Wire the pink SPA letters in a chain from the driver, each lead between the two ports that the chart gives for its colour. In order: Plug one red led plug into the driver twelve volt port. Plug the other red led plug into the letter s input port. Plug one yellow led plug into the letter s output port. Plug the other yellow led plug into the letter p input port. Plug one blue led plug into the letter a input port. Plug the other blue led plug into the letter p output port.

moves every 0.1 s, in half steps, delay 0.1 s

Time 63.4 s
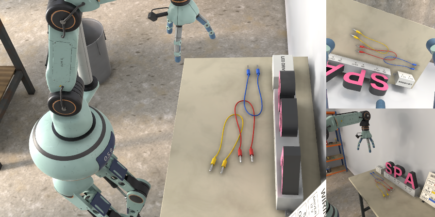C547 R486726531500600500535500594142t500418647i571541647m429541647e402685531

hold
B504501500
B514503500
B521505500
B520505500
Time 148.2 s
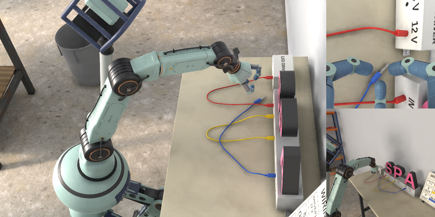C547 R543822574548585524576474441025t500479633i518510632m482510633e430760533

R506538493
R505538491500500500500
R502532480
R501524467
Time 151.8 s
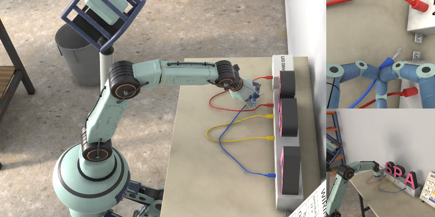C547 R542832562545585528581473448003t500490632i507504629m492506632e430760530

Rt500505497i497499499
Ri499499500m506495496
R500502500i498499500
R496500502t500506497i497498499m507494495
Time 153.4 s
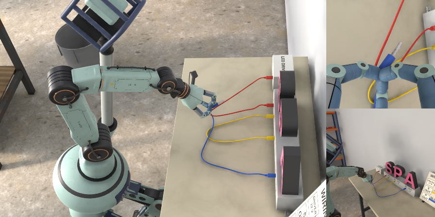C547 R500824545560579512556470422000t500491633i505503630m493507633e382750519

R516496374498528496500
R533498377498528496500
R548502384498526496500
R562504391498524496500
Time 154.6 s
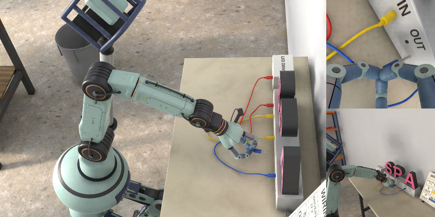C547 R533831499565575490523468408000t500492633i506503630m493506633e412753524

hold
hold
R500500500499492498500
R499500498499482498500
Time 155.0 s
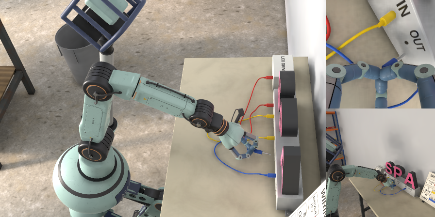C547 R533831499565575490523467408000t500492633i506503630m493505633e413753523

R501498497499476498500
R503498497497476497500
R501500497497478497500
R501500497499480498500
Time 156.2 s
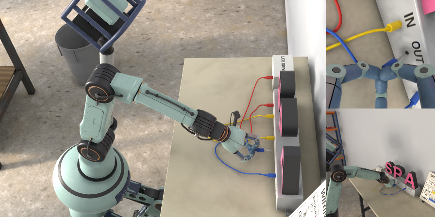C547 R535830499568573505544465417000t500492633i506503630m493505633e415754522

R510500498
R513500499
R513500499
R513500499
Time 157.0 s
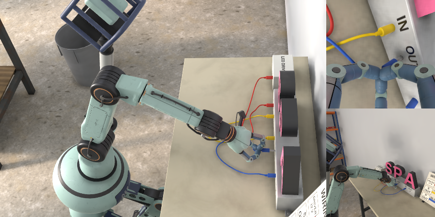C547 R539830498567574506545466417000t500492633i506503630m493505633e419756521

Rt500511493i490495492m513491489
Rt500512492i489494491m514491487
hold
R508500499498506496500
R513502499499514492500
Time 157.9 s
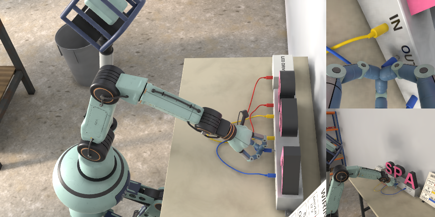C547 R541830498570571498534465413000t500492633i506503631m493505633e419756521

R525502498499510498500
R525502498
R525502498
R525502498
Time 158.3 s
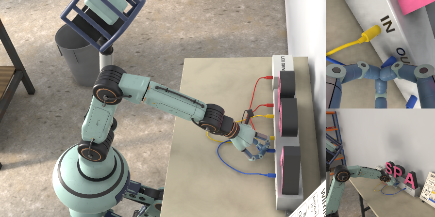C547 R544830497570571493527465410000t500492633i505503630m492505633e421757521

R525504498m516491487
Rm516491488
hold
hold
R513504499t500510493i491495493m514493490
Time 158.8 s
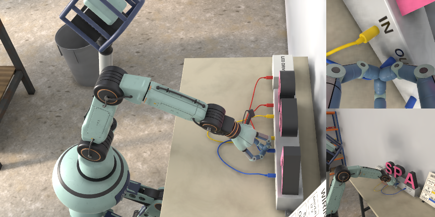C547 R544830497570571493527465410000t500491633i505503630m491504632e422757521

R504504500t500502497i499500498m505498495
R501504502t500492500i509505501m495504499
R496502502t500488500i512507502m491506500
Rt500488501i512506503m490506502
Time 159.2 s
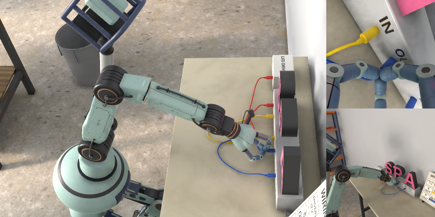C547 R544831497570571493527464410007t500488632i509505630m490506631e421757521

Rt500494501i507504502
Rm498501501
hold
R496498502t500494500i504503500m496502500
R487488501t500484502i514508506m485508506
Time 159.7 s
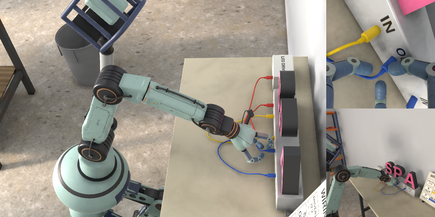C547 R544831497570571493527464410026t500479633i518510632m482510633e421756521

R475476502t500476510i517510511m483510511
R460458504t500475510
R448442505t500491507
R436430508t500502502m498501501
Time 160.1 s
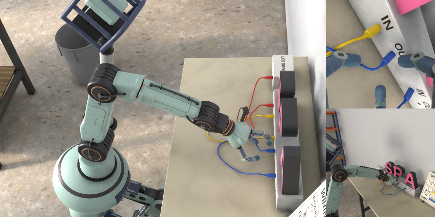C547 R539826498570571493527464410066t500456642i534520642m466520642e415754523

R428422509t500507500
R426420510
R430420510
R440430508
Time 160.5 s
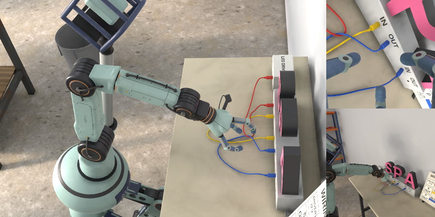C547 R524809500571570493527464410067t500458644i536521643m464521644e397750527

R453446507
R467462505
R479476502
hold
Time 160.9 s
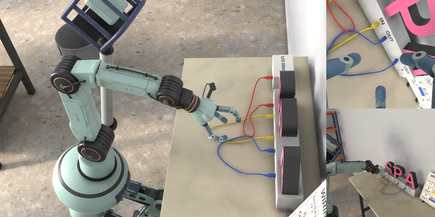C547 R513797502571571493527464410066t500459643i536521643m464521644e386749531

hold
R500500500
hold
hold
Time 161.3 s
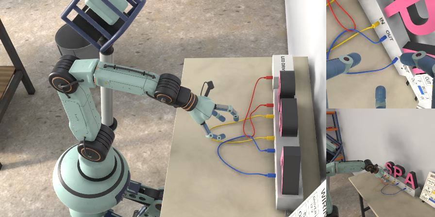C547 R512796502570571493527464410066t500459643i536521643m464521644e385749531

hold
hold
hold
hold
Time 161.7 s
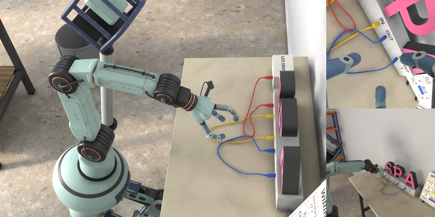C547 R512796502570571493527464410066t500459643i536521643m464521644e385749531

hold
hold
hold
hold
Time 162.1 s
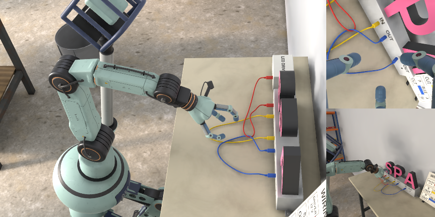C547 R512796502570571493527464410066t500459643i536521643m464521644e385749531

done
